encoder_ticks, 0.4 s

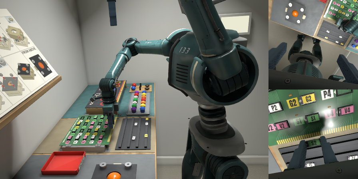R joints 89 47 -116 108 -99 65 -108, 414 -210 933, 0 1 -100, -15 -99 -1, 31. L joints 157 4 -117 69 -23 103 -125, 353 0 1438, 0 0 -100, 0 -100 0, 110. Torso joints 506. Base. Camera 339 830 1482, -5 -94 -34, -100 7 -7
3065,2583,728,3277,923,2786,816,31,3829,2094,718,2829,1784,3215,630,110,506,0,0,2048

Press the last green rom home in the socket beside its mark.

3048,2568,764,3044,1019,2793,578,15,3829,2094,718,2828,1784,3216,630,110,506,0,0,2048
